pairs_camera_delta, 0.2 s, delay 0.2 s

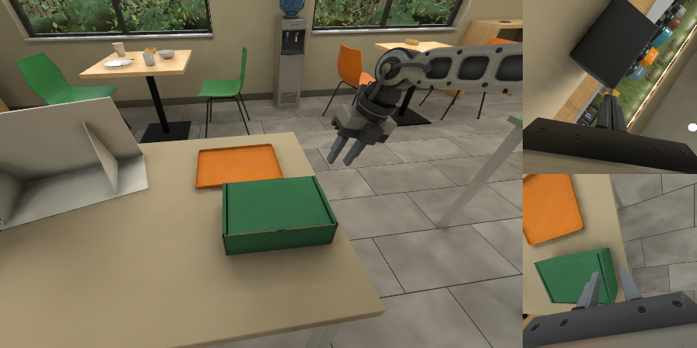R 184 -36 524, -25 69 68, 96 10 26, 34. L -751 174 382, -86 42 -30, 9 -44 -89, 1. Base. Head 0 40. Camera 1242, 0 -77 -64

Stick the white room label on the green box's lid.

R: position x=-2 y=+0 z=+0 rotation rx=+0.0 ry=+0.1 rz=-0.1 | L: position x=+1 y=-13 z=-17 rotation rx=+1.0 ry=+0.7 rz=-0.9 grip=-1 | base forward=+0 left=+0 turn_left=+0.0
